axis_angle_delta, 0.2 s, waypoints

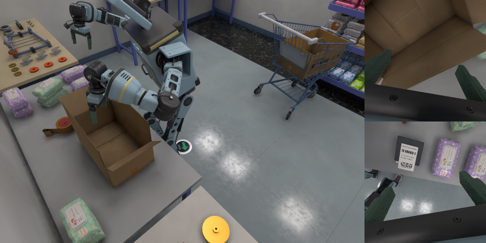R 396 -340 394, 20 1 -98, 59 -80 12, 110. L 471 344 393, 20 -1 -98, 57 81 11, 110. Base. Camera 496 1157 1098, -33 -60 -73, -87 50 -1

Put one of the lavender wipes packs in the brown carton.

right position: 0.0 0.0 0.0
left position: 0.0 0.0 0.0
base: 0.4 -3.3 -3.0
